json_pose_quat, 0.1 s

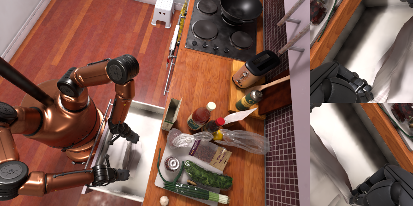R 492 158 821, -10 -12 -99, 58 80 -16, 0, tips 10 30 106, 15 42 105, 2 42 106, -11 39 102. L 365 283 822, -14 -10 -99, -80 -58 17, 0, tips 13 -31 104, 17 -43 106, 4 -41 106, -10 -39 102. Camera 549 261 1833, -29 24 -93, 52 85 6
{"right": {"position": [0.492, 0.158, 0.821], "rotation": [0.028, -0.309, -0.948, 0.074], "gripper": 0.000, "thumb": [0.010, 0.030, 0.106], "index": [0.015, 0.042, 0.105], "middle": [0.002, 0.042, 0.106], "ring": [-0.011, 0.039, 0.102]}, "left": {"position": [0.365, 0.283, 0.822], "rotation": [0.074, 0.887, -0.453, -0.039], "gripper": 0.000, "thumb": [0.013, -0.031, 0.104], "index": [0.017, -0.043, 0.106], "middle": [0.004, -0.041, 0.106], "ring": [-0.010, -0.039, 0.102]}}

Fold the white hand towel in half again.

{"right": {"position": [0.472, 0.137, 0.853], "rotation": [0.041, -0.303, -0.944, 0.126], "thumb": [0.015, 0.055, 0.097], "index": [0.017, 0.029, 0.100], "middle": [0.004, 0.035, 0.102]}, "left": {"position": [0.343, 0.262, 0.853], "rotation": [0.122, 0.882, -0.451, -0.063], "thumb": [0.014, -0.047, 0.098], "index": [0.016, -0.030, 0.100], "middle": [0.004, -0.036, 0.103], "ring": [-0.010, -0.038, 0.102]}}
